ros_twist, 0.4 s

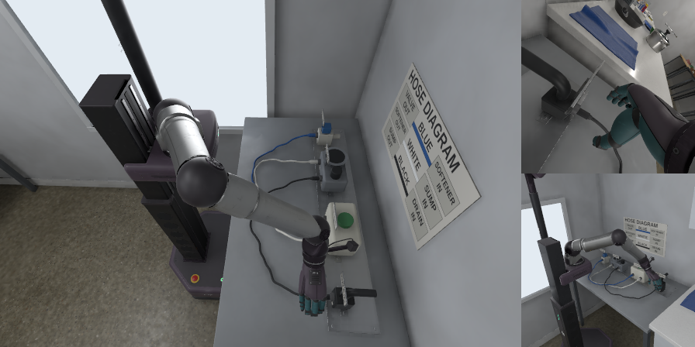R 490 -391 100, 1 0 -100, 0 -100 0, 80, tips 15 -1 124, 21 94 125, 4 94 126, -12 95 121, -27 92 108. Base. Camera 365 -591 975, -6 60 -80, 100 5 -4

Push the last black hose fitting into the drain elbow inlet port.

twist: {linear: {x: -0.109, y: 0.002, z: 0.084}, angular: {x: 0.00, y: 0.00, z: 0.00}}
gripper: {position: 0.080}
thumb: {thumb_x: 0.000, thumb_y: 0.000, thumb_z: 0.000}
index: {index_x: 0.000, index_y: 0.000, index_z: 0.000}
middle: {middle_x: 0.000, middle_y: 0.000, middle_z: 0.000}
ring: {ring_x: 0.000, ring_y: 0.000, ring_z: 0.000}
little: {little_x: 0.000, little_y: 0.000, little_z: 0.000}
cmd_vel: {linear: {x: 0.000, y: 0.000}, angular: {z: 0.000}}
